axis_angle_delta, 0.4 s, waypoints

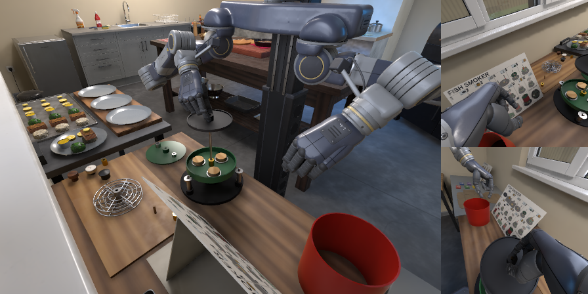R 343 38 272, -27 31 -91, 76 64 -1, 8, tips 16 30 124, 15 62 125, 7 45 63, -10 42 56, -22 42 51. L 370 350 280, -8 -37 -93, -98 21 0, 9, tips 15 -30 124, 15 -64 126, 6 -44 74, -10 -40 66, -21 -39 60. Base. Camera 741 526 582, -56 -61 -56, -74 67 0

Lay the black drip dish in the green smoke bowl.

right position: 0.0 0.0 -0.6; gripper: 0.0; thumb: 0.1 1.5 -0.4; index: 0.3 -1.5 -0.5; middle: 0.0 0.0 0.0; ring: 0.0 -0.1 0.1; little: 0.1 -0.2 0.2
left position: 0.0 0.0 0.0; thumb: 0.0 0.0 0.0; index: 0.0 0.0 0.0; middle: 0.0 0.1 0.0; ring: 0.0 -0.1 -0.1; little: 0.0 0.0 -0.1
base: -0.1 -0.1 0.0
